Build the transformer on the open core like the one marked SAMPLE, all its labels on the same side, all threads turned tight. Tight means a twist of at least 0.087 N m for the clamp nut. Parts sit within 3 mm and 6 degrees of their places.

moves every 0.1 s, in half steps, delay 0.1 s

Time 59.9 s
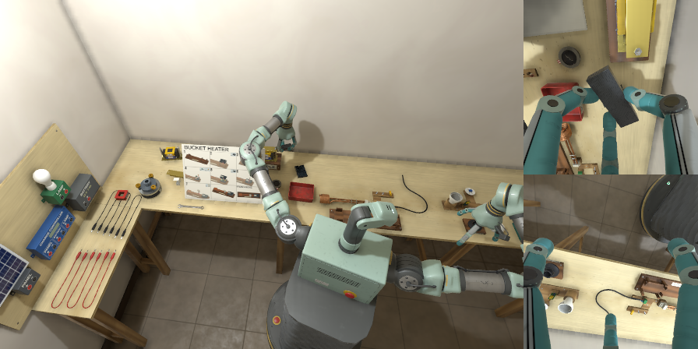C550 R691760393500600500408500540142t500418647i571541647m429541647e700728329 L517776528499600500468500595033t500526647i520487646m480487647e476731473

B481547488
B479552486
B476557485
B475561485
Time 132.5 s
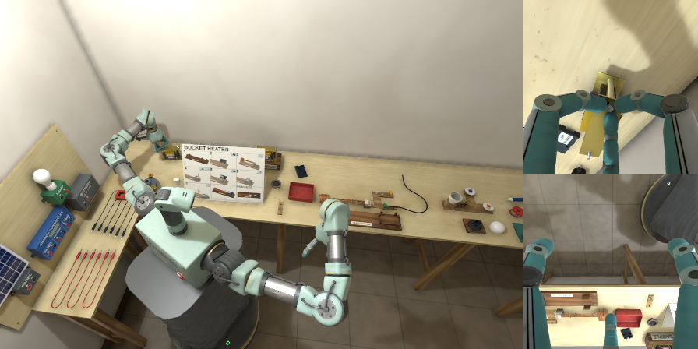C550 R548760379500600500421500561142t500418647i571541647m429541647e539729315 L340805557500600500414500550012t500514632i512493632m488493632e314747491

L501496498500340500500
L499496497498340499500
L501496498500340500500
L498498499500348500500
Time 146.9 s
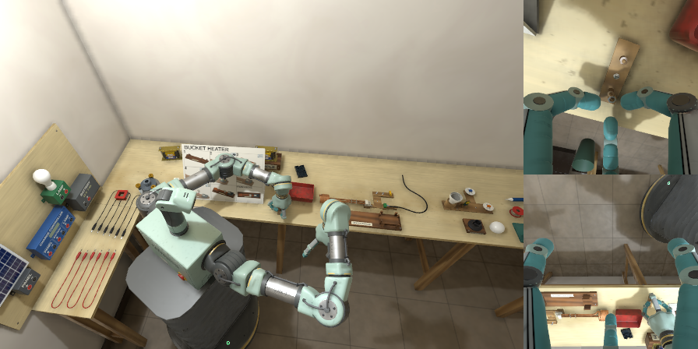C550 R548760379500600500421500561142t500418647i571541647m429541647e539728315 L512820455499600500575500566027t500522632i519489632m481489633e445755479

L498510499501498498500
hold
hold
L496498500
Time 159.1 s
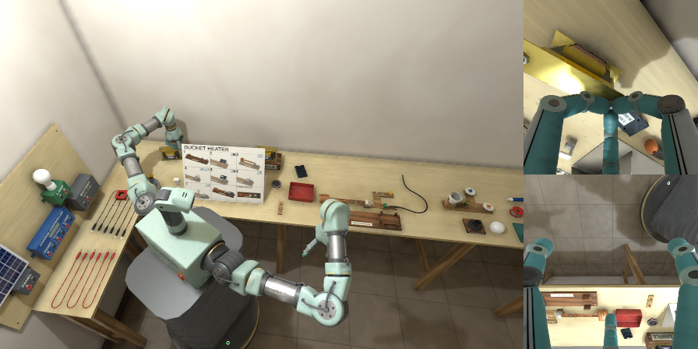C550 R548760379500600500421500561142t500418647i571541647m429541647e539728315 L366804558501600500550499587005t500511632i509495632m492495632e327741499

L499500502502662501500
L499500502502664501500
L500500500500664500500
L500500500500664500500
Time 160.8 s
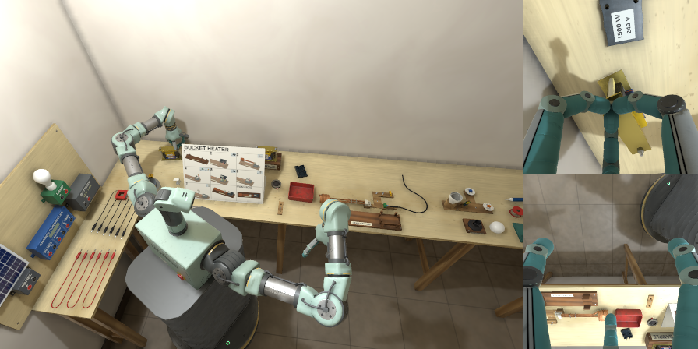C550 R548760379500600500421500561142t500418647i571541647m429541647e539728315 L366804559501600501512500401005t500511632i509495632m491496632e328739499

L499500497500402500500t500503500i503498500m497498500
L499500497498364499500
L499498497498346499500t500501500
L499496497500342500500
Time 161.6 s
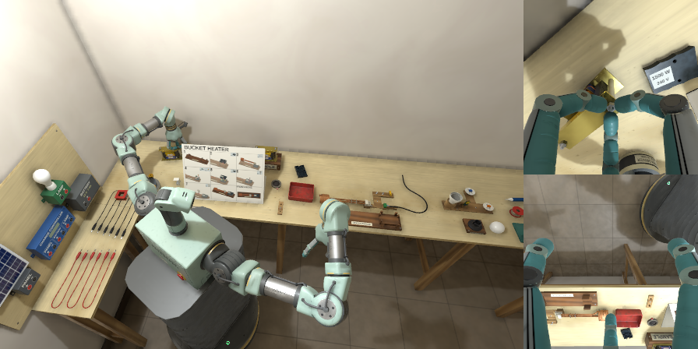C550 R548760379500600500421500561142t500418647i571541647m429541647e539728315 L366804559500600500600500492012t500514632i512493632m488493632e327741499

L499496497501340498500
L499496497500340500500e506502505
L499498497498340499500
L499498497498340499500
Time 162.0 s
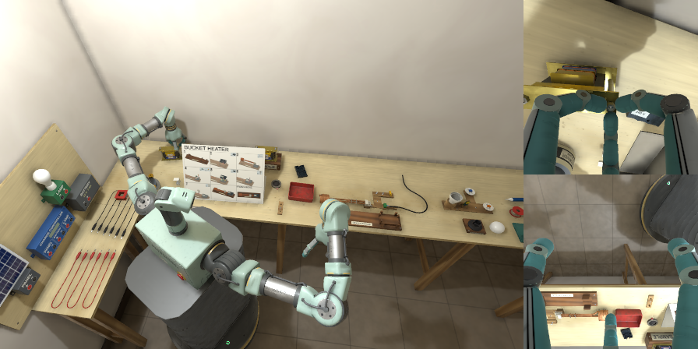C550 R548760379500600500421500561142t500418647i571541647m429541647e539728315 L366804559500600501570499571013t500515632i512493632m488493632e327743499

L501496498501340498500
L498496499500340500500
L498496499500340500500
L498498499498340499500
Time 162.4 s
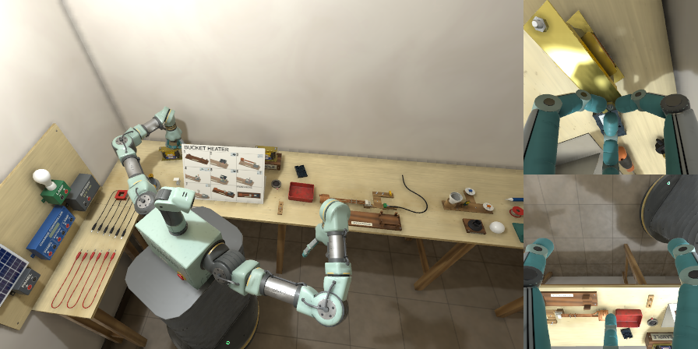C550 R548760379500600500421500561142t500418647i571541647m429541647e539728315 L366804559500600501491499600013t500515632i512493632m488493632e327744499

L499498497500340500500
L499498497501340498500e503506504
L499498497501340498500
L499496497501340498500
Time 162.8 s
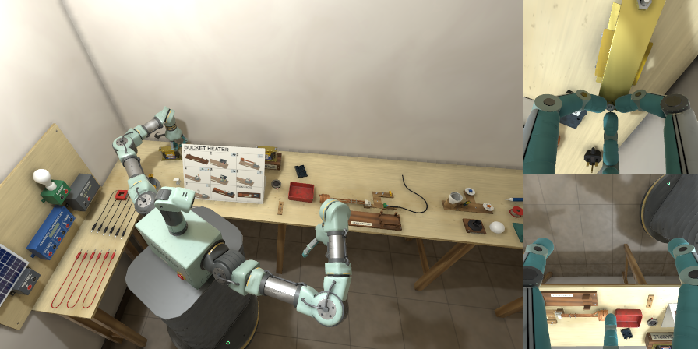C550 R548760379500600500421500561142t500418647i571541647m429541647e539728315 L366804559500600501418500557013t500515632i512493632m488493632e327745499

L501496498498340499500
L499498497498340499500
L501498498498348499500
L498498499500390500500
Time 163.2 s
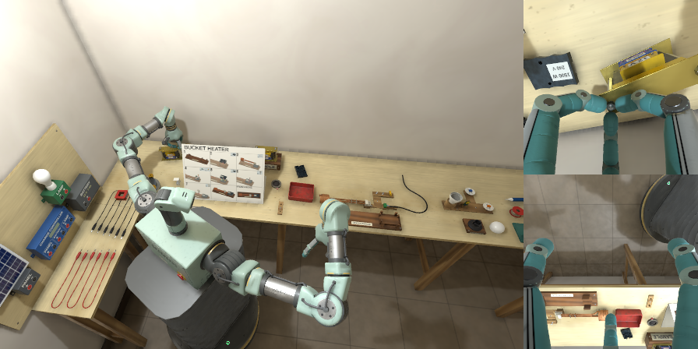C550 R548760379500600500421500561142t500418647i571541647m429541647e539728315 L366804559500600500404500474013t500515632i512493632m488493632e327746499

L499496497500436500500
hold
hold
hold
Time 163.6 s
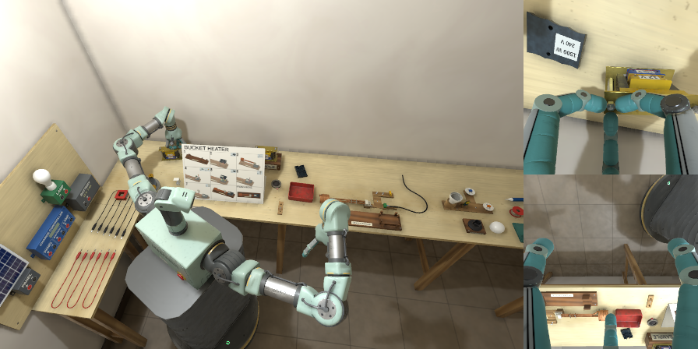C550 R548760379500600500421500561142t500418647i571541647m429541647e539728315 L366804559500600500420500439013t500515632i512493632m488493632e327747500

hold
L498498499500504500500t500495500i496502500m504502500
L499498497500516500500
L501498498500556500500i496502500m504502500e504488500
L501498498500600500500t500496500m504503500
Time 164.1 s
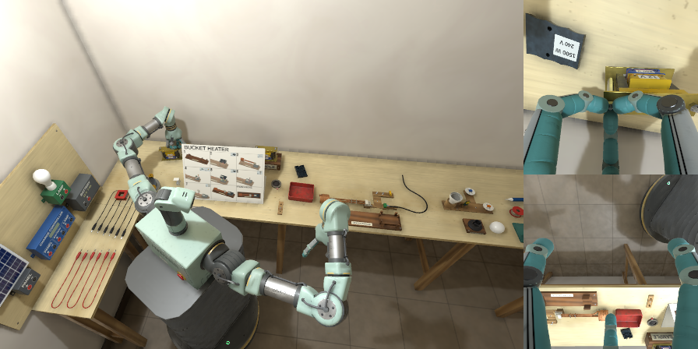C550 R548760379500600500421500561142t500418647i571541647m429541647e539728315 L366804559500600500418500443006t500511632i510494633m491494633e327747500

L500498500502636501500t500499500i499501499m501501499
L498498499500652500500t500497497i496503496m505502496
L498500499500658500500t500497497
L499498497500658500500t500496498i495503497m505503497
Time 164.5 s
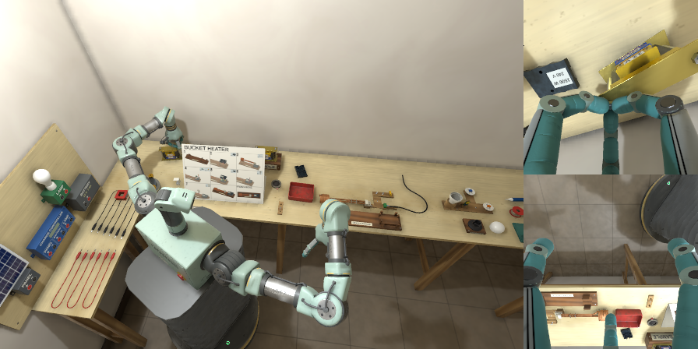C550 R548760379500600500421500561142t500418647i571541647m429541647e539728315 L366804559500600500400500509005t500510632i509495632m491495632e327745499

L499498497502658501500t500496498i494503497m505504497
L499498497502658501500t500495498i493504496m506504496
L499498497502658501500
L498498499500658500500t500494496i492505494m508505494
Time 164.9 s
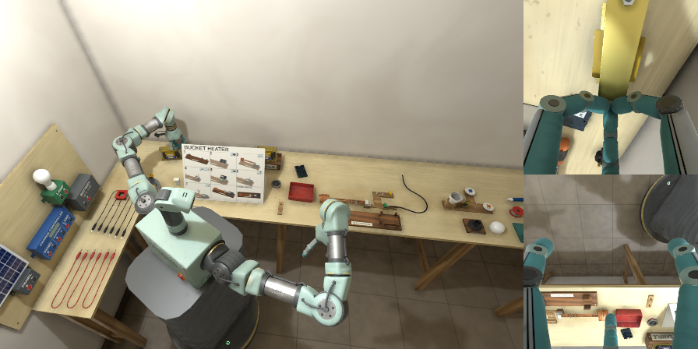C550 R548760379500600500421500561142t500418647i571541647m429541647e539728315 L366804559500600501442500581004t500510633i509495633m492495633e327745499

L498500499500658500500
L498500499500658500500t500493495i490505493m509506493
L498500499502660501500e505486503
L498500499502660501500
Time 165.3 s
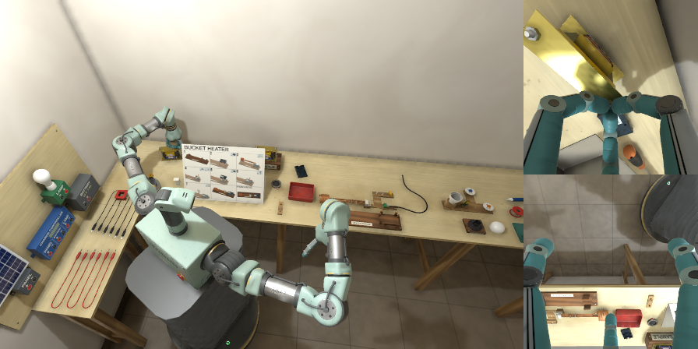C550 R548760379500600500421500561142t500418647i571541647m429541647e539728315 L366804559501600500524500597004t500510633i509495633m492495633e327744499

L498500499502660501500
L498500499502658501500
L498500499502658501500
L498500499502658501500
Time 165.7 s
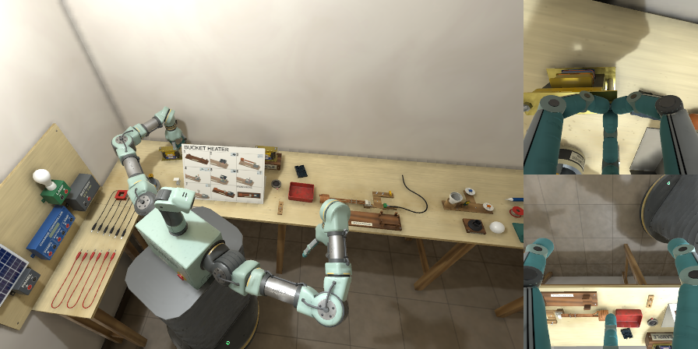C550 R548760379500600500421500561142t500418647i571541647m429541647e539728315 L366804558500600501589499545004t500510633i509495633m492495633e327742499

L498500499499658502500
L500500500499658502500
L500500500499658502500
L500500500500660500500
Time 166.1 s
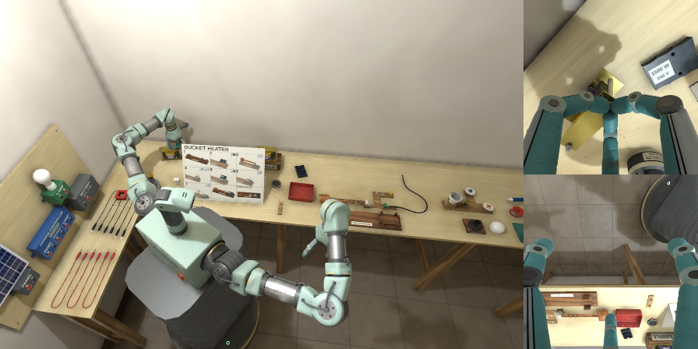C550 R548760379500600500421500561142t500418647i571541647m429541647e539728315 L366804558500600500592500461004t500510632i509495633m492495633e327741499

L500500500500660500500
L500500500502652501500e503490499
L500498500502610501500
L500498500500564500500
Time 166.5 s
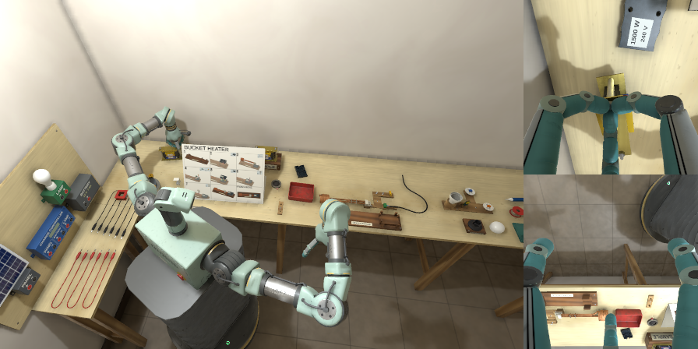C550 R548760379500600500421500561142t500418647i571541647m429541647e539728315 L366804558500600500532500405004t500510633i509495633m492495633e327740499

hold
hold
hold
hold
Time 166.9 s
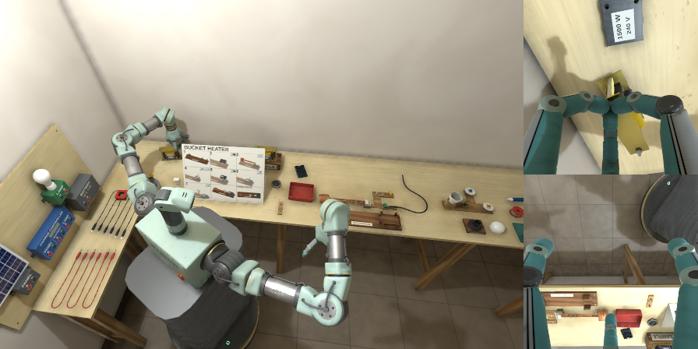C550 R548760379500600500421500561142t500418647i571541647m429541647e539728315 L365804558500600500513500401004t500510633i509495633m492495633e328739499

L500498500501498498500t500496498i495503497m505503497
L500498500501488498500t500501500i499500500m501500500
L500498500501448498500t500502500i501499500m499499500
L501500498500402500500t500503500i503498500m497498500
L499500497500364500500t500504500i504498500m496498500
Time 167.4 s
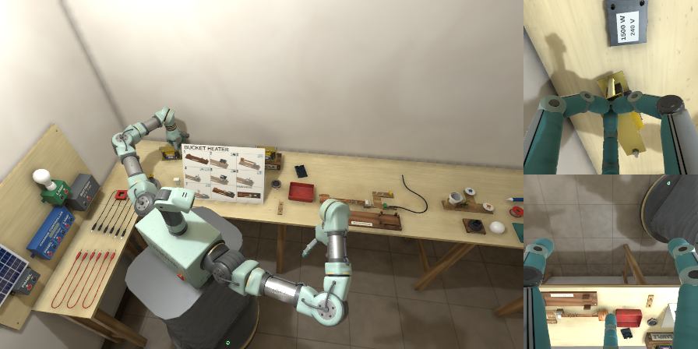C550 R548760379500600500421500561142t500418647i571541647m429541647e539728315 L366804559501600500525500403006t500511633i509495633m491494633e327739499

L499498497500348500500
L499496497500342500500
L499496497501340498500
L499498497500340500500e504502502
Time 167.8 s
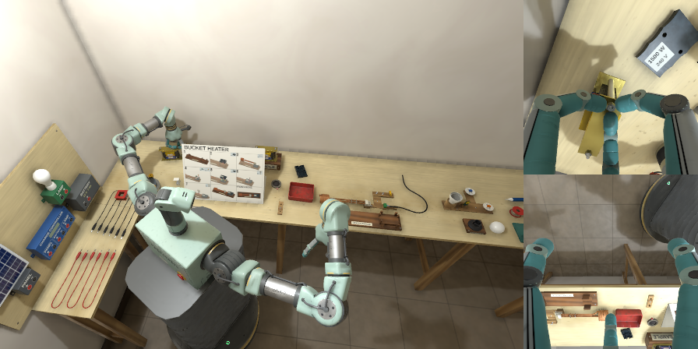C550 R548760379500600500421500561142t500418647i571541647m429541647e539728315 L366804559500600500588500452013t500515633i513493633m488493633e327741499

L499498497501340498500
L501498498498340499500
L501496498501340498500
L499496497498340499500
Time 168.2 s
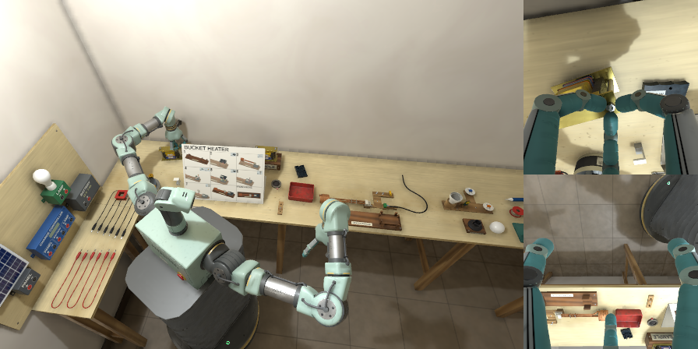C550 R548760379500600500421500561142t500418647i571541647m429541647e539728315 L366804559500600500593500536013t500515633i513493633m487493633e327742499

L498496499500340500500
L498498499500340500500
L499498497500340500500
L499498497500340500500
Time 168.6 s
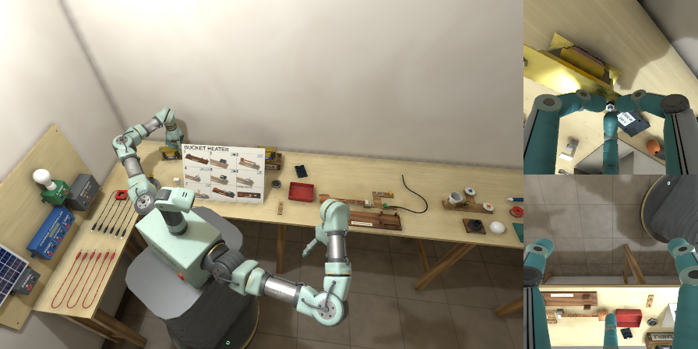C550 R548760379500600500421500561142t500418647i571541647m429541647e539728315 L366804559500600500532500595013t500515633i513493633m487493633e327743499

L499498497501340498500e503504504
L499498497501340498500
L498496499501340498500
L499496497498340499500
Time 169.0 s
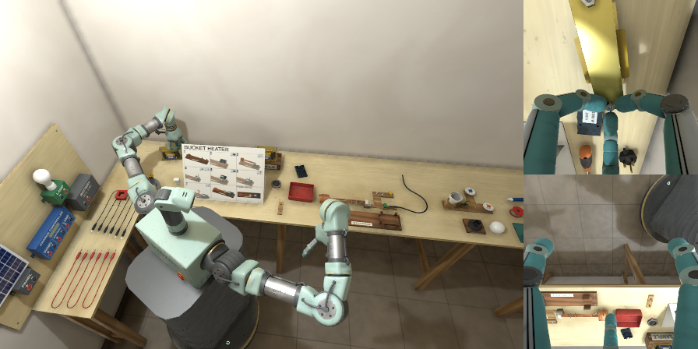C550 R548760379500600500421500561142t500418647i571541647m429541647e539728315 L366804559500600501448500586013t500515633i513493633m487493633e327744499

L499498497498340499500
L501498498498340499500
L500498500500340500500
L499496497500340500500
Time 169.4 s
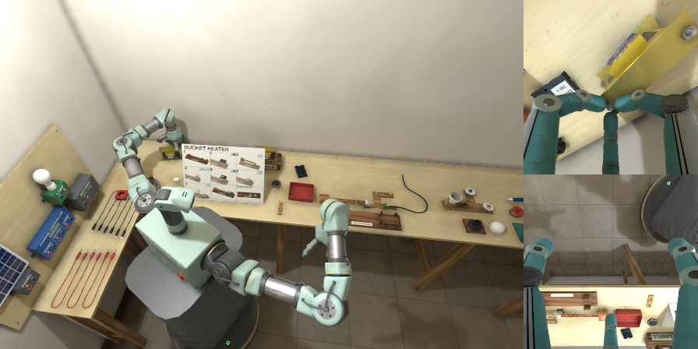C550 R548760379500600500421500561142t500418647i571541647m429541647e539728315 L366804559500600500401500515013t500515633i513493633m487493633e327746499

L498498499500348500500e505500503
L499498497501390498500
L499498497501436498500
hold
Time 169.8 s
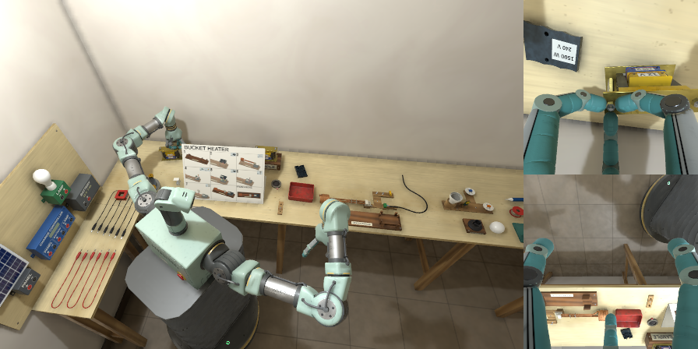C550 R548760379500600500421500561142t500418647i571541647m429541647e539728315 L366804559500600500418500443013t500515633i513493633m487493633e327746499

hold
hold
hold
L499496497500504500500t500495500i495503500m505503500
L499496497500516500500
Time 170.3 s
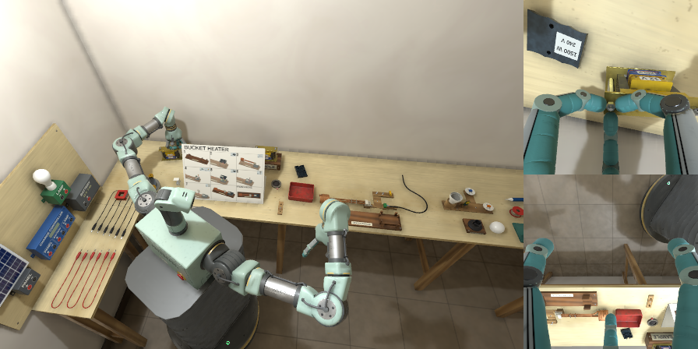C550 R548760379500600500421500561142t500418647i571541647m429541647e539728315 L366804559501600501421501438013t500515633i513493633m488493633e326746499

L499496497500556500500t500495500
L498498499500600500500t500495500i495503499
L498500499502636501500t500498498i497502497m504502497
L500500500501654503500t500497497i495503496m506503495
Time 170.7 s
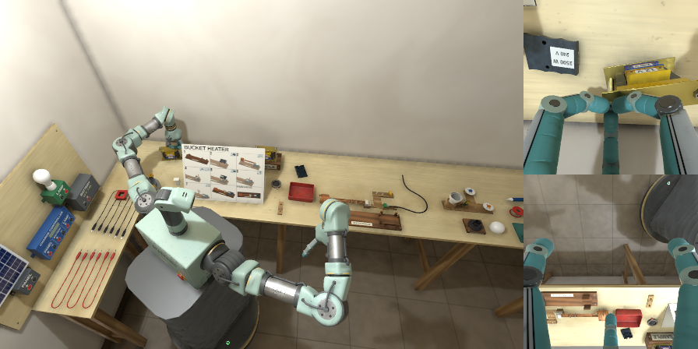C550 R548760379500600500421500561142t500418647i571541647m429541647e539728315 L366804558501600500406501466005t500510634i509495634m491495634e326746499

L500500500501658503500i495503495
L501500498501660503500m505503496
L499498497500660500500
L499498497500660500500
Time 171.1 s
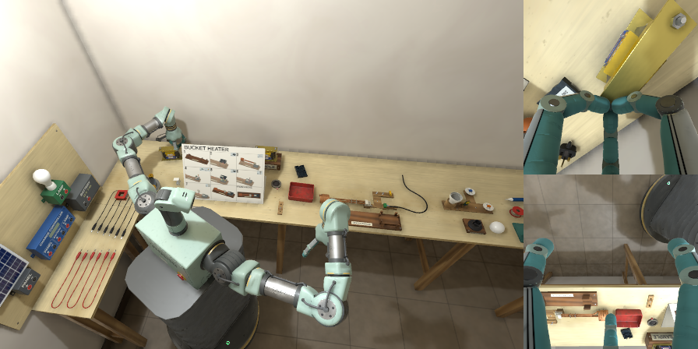C550 R548760379500600500421500561142t500418647i571541647m429541647e539728315 L366804559500600501413500549005t500510632i509495633m491495633e327745499

L498498499500660500500t500496497i493503496m506503496
L498498499502660501500t500495497i493503495m507504495
L498498499502660501500i492504495e505486503
L498498499502660501500t500494496i491504494m508505494
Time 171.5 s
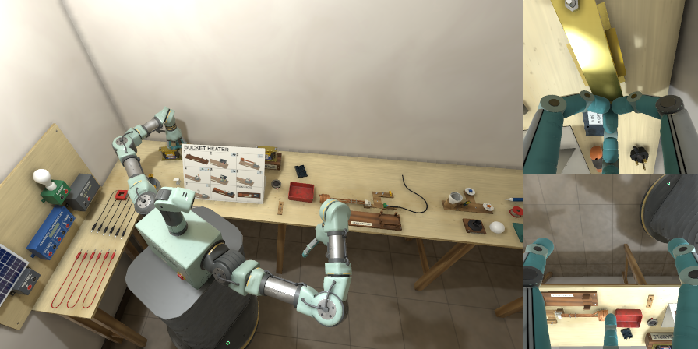C550 R548760379500600500421500561142t500418647i571541647m429541647e539728315 L366804559500600500481500598004t500510632i509495633m491495633e327744499

L498498499502660501500
L498498499500660500500i490505493m509506493
L498498499500660500500
L498498499500660500500
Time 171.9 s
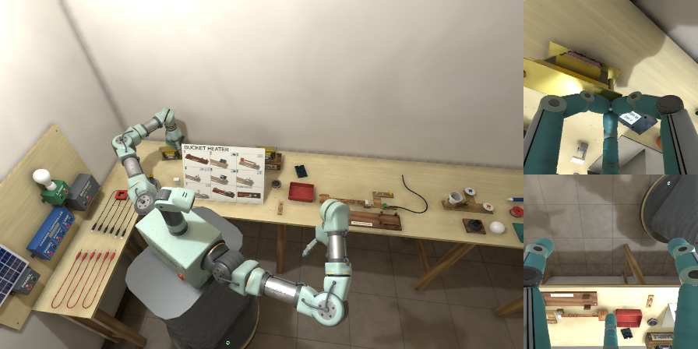C550 R548760379500600500421500561142t500418647i571541647m429541647e539728315 L366804558500600500563499578004t500510632i509495633m491495633e327743499

L498498499502660501500
L500498500502660501500
L500498500502658501500
L500498500502658501500
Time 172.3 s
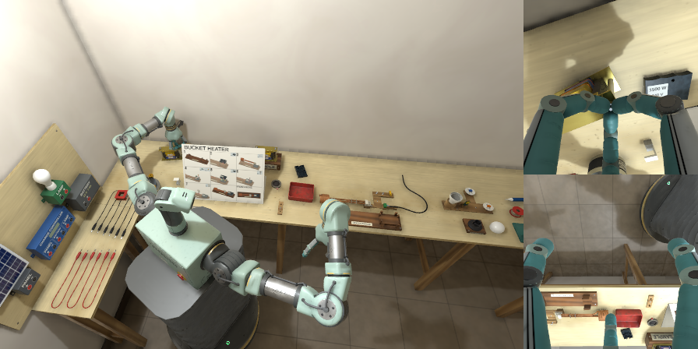C550 R548760379500600500421500561142t500418647i571541647m429541647e539728315 L366804559500600500600500502004t500510632i509495633m491495633e327742499

L500498500500660500500
L499500497500660500500e504486500
L499498497500660500500
L499498497502652501500
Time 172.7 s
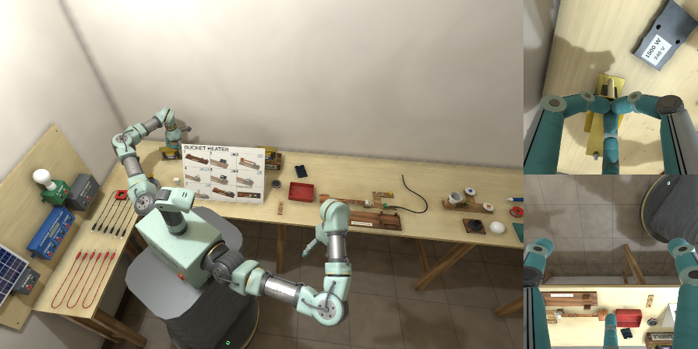C550 R548760379500600500421500561142t500418647i571541647m429541647e539728315 L366804559501600500566500425004t500510632i509495633m491495633e327741499

L499498497502612501500
hold
L501498498500524500500
hold
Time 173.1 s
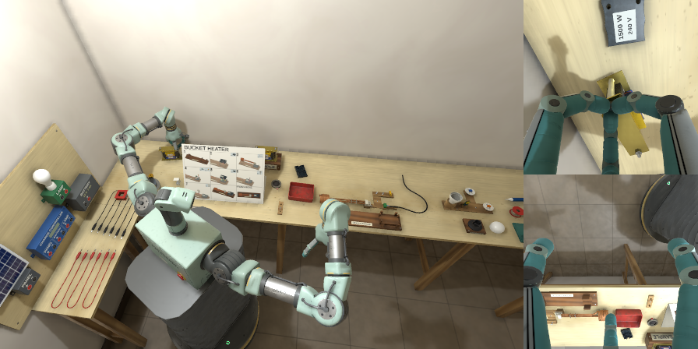C550 R548760379500600500421500561142t500418647i571541647m429541647e539728315 L366804559500600501513501401004t500510632i509495633m491495633e327739499

hold
hold
Lt500497498i495502497m505503497
L499498497500490500500t500501500i499500500m501500500
L499498497500450500500t500502500i501499500m499499500
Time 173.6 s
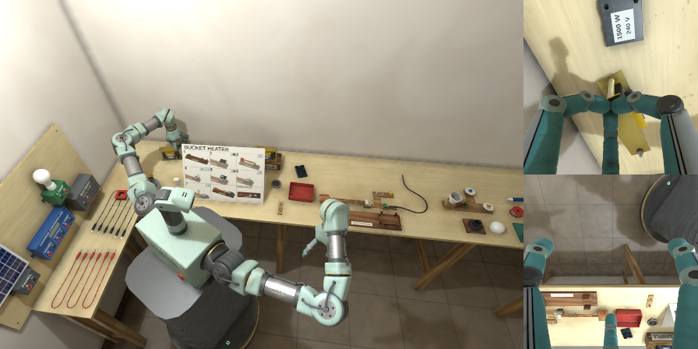C550 R548760379500600500421500561142t500418647i571541647m429541647e539728315 L366804559500600500512500401004t500510632i509495633m491495633e327739499

L499500497500404500500t500503500i503498500m497498500
L498500499500364500500t500503500i504498500
L498498499500348500500m497499500
L498496499501342498500
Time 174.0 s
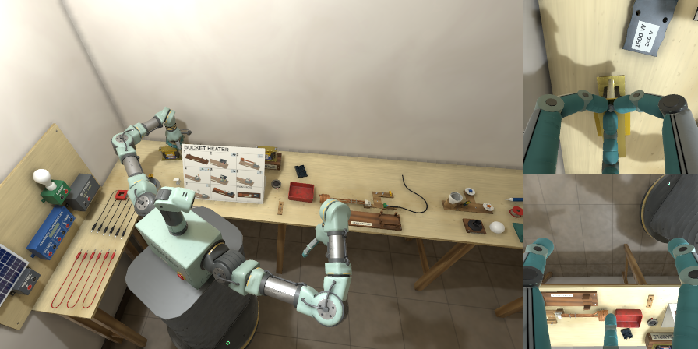C550 R548760379500600500421500561142t500418647i571541647m429541647e539728315 L366805559500600500558500418010t500513632i512494633m489493633e327740499

L499496497501340498500t500501500
L499498497501340498500
L499498497498340499500e505500503
L499498497498340499500
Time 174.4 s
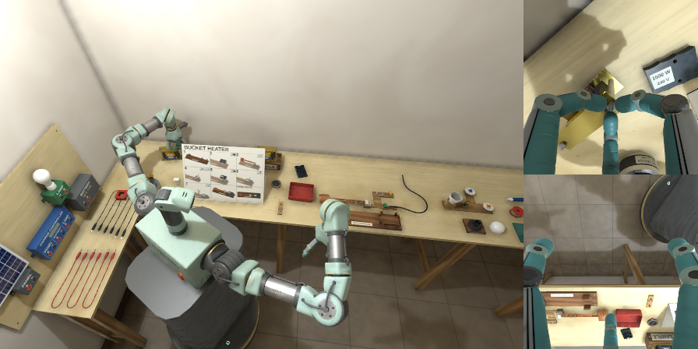C550 R548760379500600500421500561142t500418647i571541647m429541647e539728315 L366804559500600501600500492013t500514632i513493633m488493633e327742499

L499496497498340499500
L501496498500340500500
L499496497500340500500
L498498499500340500500
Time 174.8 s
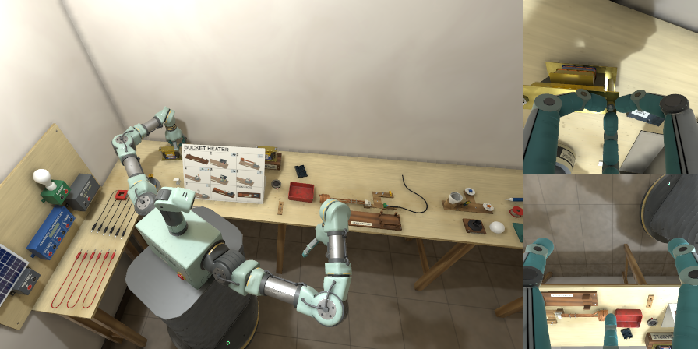C550 R548760379500600500421500561142t500418647i571541647m429541647e539728315 L366804558500600500571500571013t500514632i513493633m488493633e327742499

L498498499501340498500
L499498497501340498500
L499498497500340500500
L499496497500340500500
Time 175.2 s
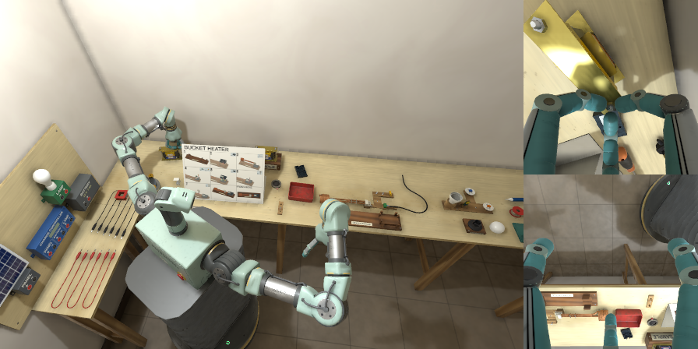C550 R548760379500600500421500561142t500418647i571541647m429541647e539728315 L366804559501600501491499600013t500514632i513493633m488493633e327744499

L501498498498340499500
L500496500500340500500e505502503
L499498497499340497500
L498496499500342500500
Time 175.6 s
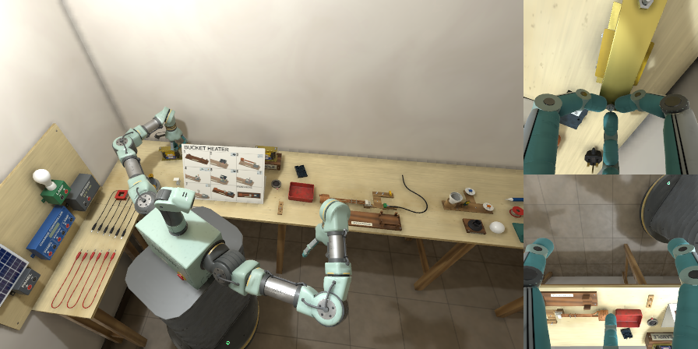C550 R548760379500600500421500561142t500418647i571541647m429541647e539728315 L366805559500600500418500557013t500514632i513493633m488493633e327745499

L499498497501342498500
L499498497500340500500
L499498497498348499500
L499496497498388499500
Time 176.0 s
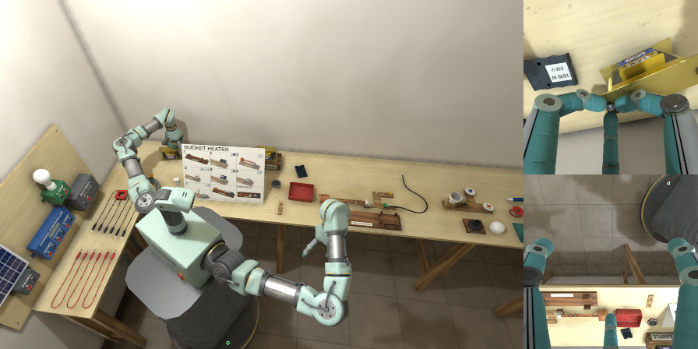C550 R548760379500600500421500561142t500418647i571541647m429541647e539728315 L366804559500600501403500475013t500514632i513493633m488493633e326746499

L500496500500436500500
hold
hold
hold
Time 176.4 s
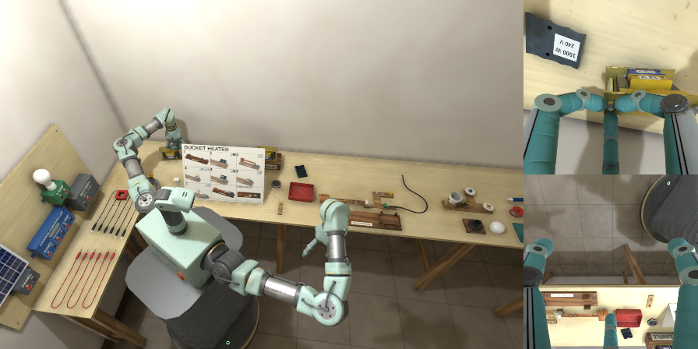C550 R548760379500600500421500561142t500418647i571541647m429541647e539728315 L366804559500600500420500440013t500514632i513493633m488493633e327747500

hold
L499498497501504498500t500495501i495502500m505503500
L499498497501516498500
L499498497500556500500t500495500i495502500
L499498497500600500500t500500499i495503499
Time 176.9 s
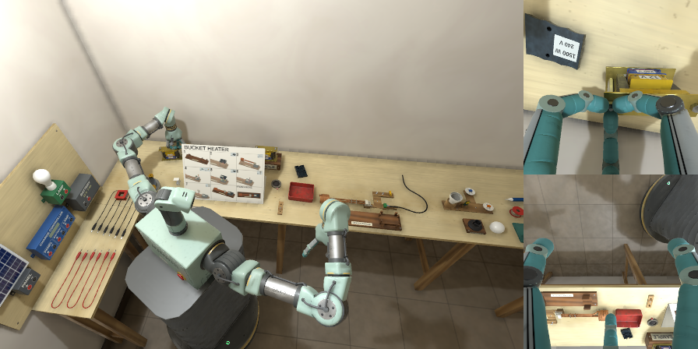C550 R548760379500600500421500561142t500418647i571541647m429541647e539728315 L366804559500600501418501443006t500511633i510494633m491495633e326747499

L499498497499636502500t500497498i497502497m504502497
L499500497500652500500t500496497i495503495m506503495e505486503
L499498497502656501500i496503496
L499498497502658501500
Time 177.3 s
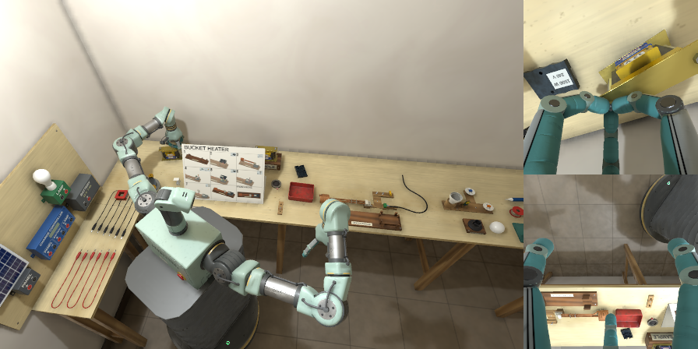C550 R548760379500600500421500561142t500418647i571541647m429541647e539728315 L366804559500600500400500509005t500511633i509495633m491495633e327746499

L499498497502658501500i494503496m506503496
L499498497502658501500t500495497i494504495m507504495
L499498497500658500500
L499498497500658500500t500494496i492504494m508505494
